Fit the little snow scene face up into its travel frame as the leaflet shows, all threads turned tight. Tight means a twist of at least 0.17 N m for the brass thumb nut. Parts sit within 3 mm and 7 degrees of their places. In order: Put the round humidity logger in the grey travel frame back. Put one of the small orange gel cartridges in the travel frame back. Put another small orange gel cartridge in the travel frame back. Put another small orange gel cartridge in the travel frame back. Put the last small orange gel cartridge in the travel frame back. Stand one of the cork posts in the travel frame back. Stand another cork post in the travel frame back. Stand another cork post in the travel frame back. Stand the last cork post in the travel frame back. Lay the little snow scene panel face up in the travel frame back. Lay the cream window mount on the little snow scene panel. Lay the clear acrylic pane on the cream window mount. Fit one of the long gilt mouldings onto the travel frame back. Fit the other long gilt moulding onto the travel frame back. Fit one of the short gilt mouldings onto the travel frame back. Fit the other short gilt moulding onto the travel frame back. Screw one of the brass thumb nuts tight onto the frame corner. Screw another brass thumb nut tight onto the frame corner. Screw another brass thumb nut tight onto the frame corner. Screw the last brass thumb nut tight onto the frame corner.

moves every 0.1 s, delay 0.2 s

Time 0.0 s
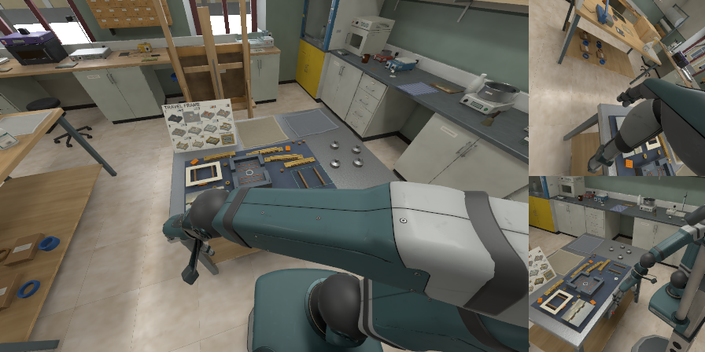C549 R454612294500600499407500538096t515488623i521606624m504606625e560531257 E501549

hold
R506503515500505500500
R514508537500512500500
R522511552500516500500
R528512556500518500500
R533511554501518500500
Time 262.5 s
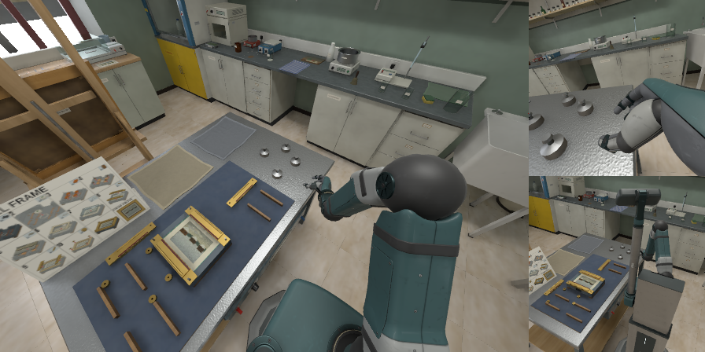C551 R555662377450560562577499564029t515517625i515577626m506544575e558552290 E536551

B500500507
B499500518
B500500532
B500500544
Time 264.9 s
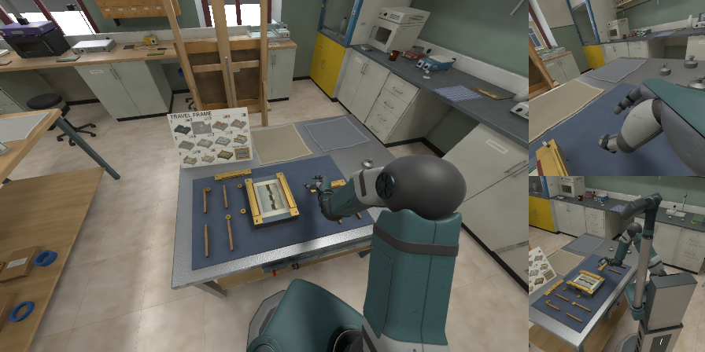C551 R555662377450561561576497564029t515517625i515577626m506544575e558552291 E536551

R521504510490486471500
R520505510489484471500
R519505510489483471500
R520505510489482472500
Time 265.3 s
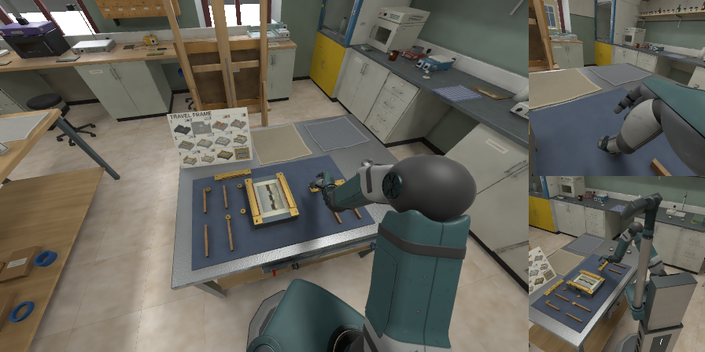C551 R563665381468584544558481579032t515514625i515579626m506544575e560551290 E536551

R520506510489481473500
R520507510489480474500
R519507510489479474500
R519507509489478475500
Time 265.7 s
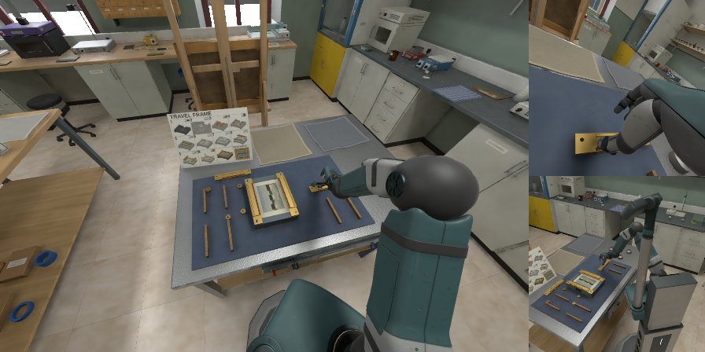C551 R574669385500598521520479596032t515514625i515579626m506544575e563553292 E536551

R519508508488477476500
R519509508489477477500
R515518507492482483500
R510525504494488489500
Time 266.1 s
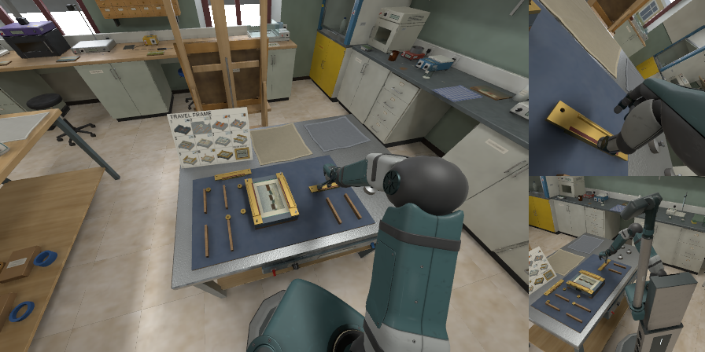C551 R582673388528595510483495598032t515514625i515579626m506544575e565557295 E536551

R505519502497494494500
hold
hold
R500499499500500500500
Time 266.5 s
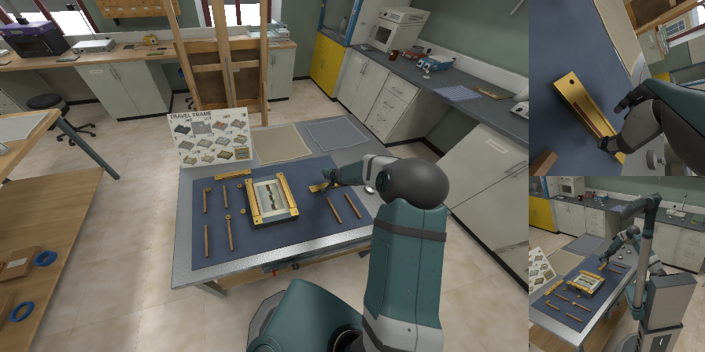C551 R584679389534594509475500597032t515514625i515579626m506544575e566562299 E536551

R500501500
R500507499
R499513499
R499515499
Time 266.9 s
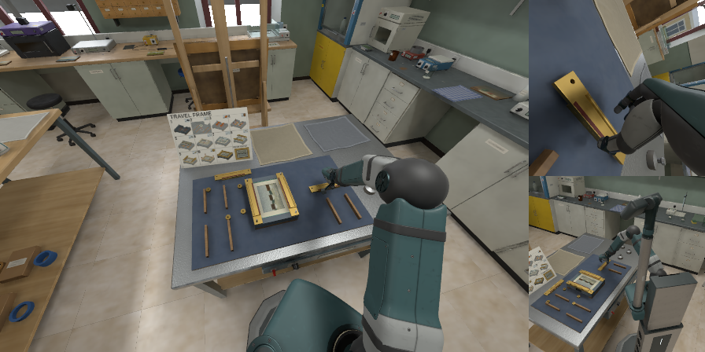C551 R584681388534594509475500597032t515514625i515579626m506544575e566563300 E536551

R499513500
R500507500
R500502500
hold
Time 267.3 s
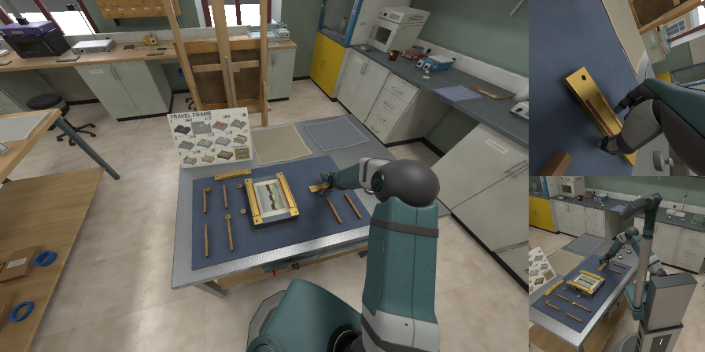C551 R584685388534594509475500597032t515514625i515579626m506544575e567566302 E536551

Rt500506500i500494500
hold
Rt500506500i500494500
Rt500505500i500494500
Rt500505500i500493500
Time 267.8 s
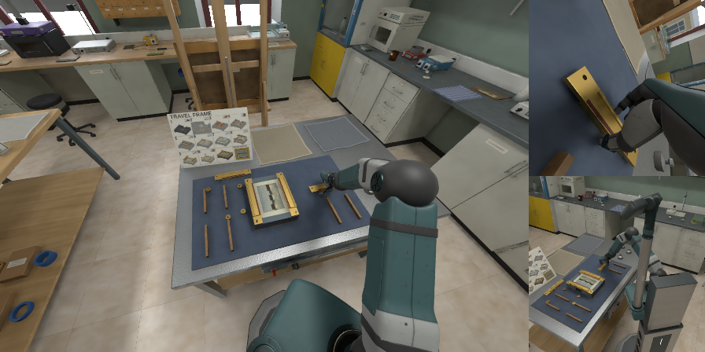C551 R584685388534594509475500597023t515520625i515573626m506544575e567566302 E536551

Rt500505500i500493500
Rt500503499i500496499m500500499
Rt501507498i501493498m500500498
Rt501510497i501490497m501500497
Rt501510498m501500497
